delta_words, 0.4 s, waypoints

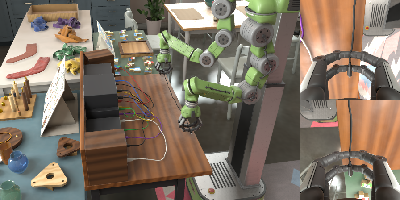R 101 986 1936, 0 100 0, -98 0 -18, 0, tips 18 -7 130, 18 5 130, -18 11 129, -18 -11 129. L 208 986 1312, 0 100 0, 99 0 15, 0, tips 18 8 130, 18 -6 130, -18 -11 129, -18 11 129. Base. Camera 1022, 1 53 85, 100 -1 0

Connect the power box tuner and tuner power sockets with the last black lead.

R right 0t500514489i500478483m500479486r500521486 L right 0t500486490i500523483m500521486r500479486 B503500500
